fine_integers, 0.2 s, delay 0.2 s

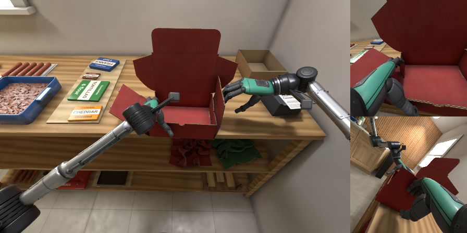R 534 -178 958, 3 52 -85, 6 85 52, 53, tips 15 13 125, 21 81 125, 4 80 125, -12 82 122, -27 84 110. L 515 63 903, 26 -38 -89, -90 -43 -8, 96, tips 15 36 106, 21 -129 107, 4 -131 108, -12 -131 105, -31 -125 84. Base. Head 3 43. Camera 116 3 1345, 68 3 -73, 5 -100 0
53399,-17784,95844,999,30076,8431,5256,1510,1287,12471,2077,8117,12539,372,7970,12515,-1246,8164,12163,-2724,8353,10961,51506,6327,90282,24241,-15653,6432,9600,1463,3629,10641,2138,-12942,10700,363,-13053,10827,-1235,-13062,10478,-3079,-12478,8370,0,0,0,455,7445

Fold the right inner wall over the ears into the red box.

53180,-12501,96947,468,30215,8408,5366,1511,1284,12459,2115,8177,12576,454,8118,12511,-1254,8166,12153,-2732,8350,10963,51530,6299,89948,24178,-15578,6350,9600,1473,3624,10592,1589,-12816,10760,851,-12603,11088,-1232,-13075,10470,-3083,-12501,8394,7,-1,0,453,7441
